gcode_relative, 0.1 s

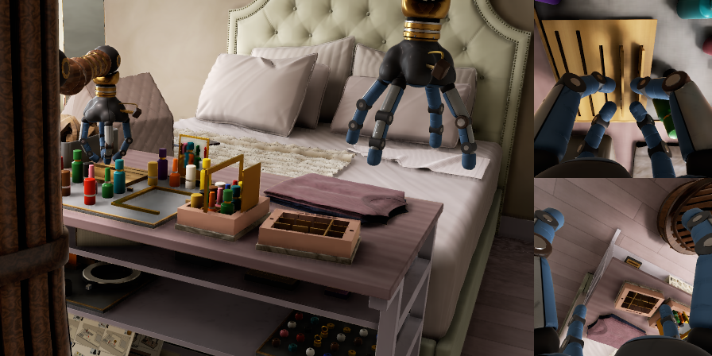R 414 -502 326, 0 0 -100, 0 100 0, 195, tips 0 -110 179, 109 0 179, 0 109 179, -109 0 179. L 577 541 77, 0 0 -100, -49 -87 0, 37, tips 0 28 179, 28 0 179, 0 -28 179, -28 0 179. Base. Camera -594 -1002 553, 76 60 -26, 63 -77 6

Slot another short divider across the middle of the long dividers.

T2 G91 G1 X0.0 Y0.1 Z-3.1 A0.0 B0.0 C0.0 S34.9
T2 M100 (thumb) 0.0 -2.5 0.0
T2 M100 (index) -2.8 -0.1 -0.1
T2 M100 (middle) 0.0 2.9 -0.5
T2 M100 (ring) 2.5 0.0 0.0
